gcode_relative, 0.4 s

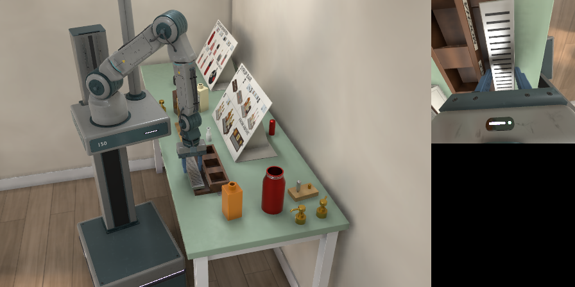R 322 243 34, 0 0 -100, -20 -98 0, 50. Base. Camera 1643 -283 1077, -76 36 -55, 44 90 -1

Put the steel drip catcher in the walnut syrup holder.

G91 G1 X-0.1 Y0.2 Z-3.8 A-0.1 B0.1 C0.0 S64.6
